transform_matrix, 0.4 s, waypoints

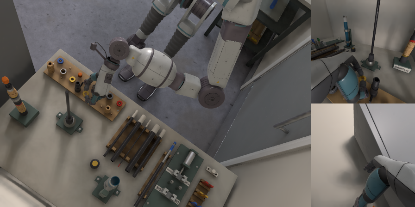R 585 -191 1483, 54 72 -43, 84 -48 25, 119, tips 21 -14 152, 30 130 154, 6 130 155. L 590 0 782, 44 -32 -84, -63 -78 -3, 9, tips 24 -36 133, 26 -76 135, 8 -55 83. Camera 930 294 1957, -41 -4 -91, -62 74 25
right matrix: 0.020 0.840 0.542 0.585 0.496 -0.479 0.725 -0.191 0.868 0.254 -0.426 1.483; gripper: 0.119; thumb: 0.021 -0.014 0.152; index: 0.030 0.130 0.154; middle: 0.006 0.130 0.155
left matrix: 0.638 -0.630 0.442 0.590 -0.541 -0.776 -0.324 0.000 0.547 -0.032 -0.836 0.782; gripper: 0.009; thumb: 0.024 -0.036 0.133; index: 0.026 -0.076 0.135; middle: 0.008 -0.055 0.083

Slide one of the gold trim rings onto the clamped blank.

right matrix: 0.020 0.840 0.542 0.585 0.496 -0.479 0.724 -0.191 0.868 0.254 -0.427 1.483
left matrix: 0.603 -0.676 0.423 0.613 -0.579 -0.736 -0.352 0.006 0.549 -0.032 -0.835 0.871; gripper: 0.005; thumb: 0.024 -0.039 0.132; index: 0.026 -0.073 0.134; middle: 0.008 -0.054 0.083
